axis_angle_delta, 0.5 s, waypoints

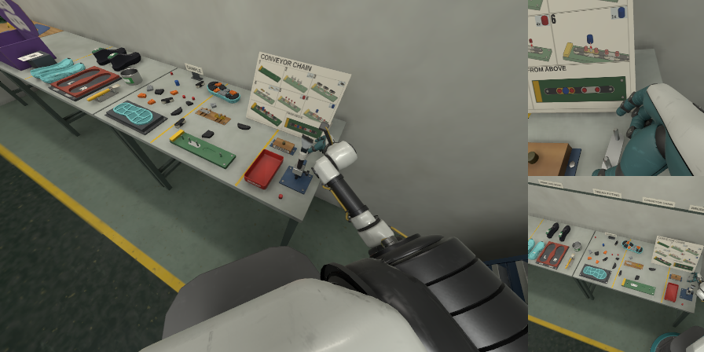R 515 -418 56, 60 31 -74, 46 -89 0, 51, tips 15 2 124, 15 92 126, 6 44 74, -10 40 66, -21 39 59. Base. Camera 82 -31 601, 53 -21 -82, -35 -94 1

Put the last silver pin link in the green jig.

position: 0.4 -0.2 -2.5; rotation: -0.09 -0.26 0.96 1.3; gripper: 3.7; thumb: 0.0 1.0 0.0; index: 0.0 -0.9 -0.1; middle: 0.0 0.0 0.0; ring: 0.0 0.0 -0.1; little: 0.0 0.0 0.0
base: 0.0 0.0 0.0
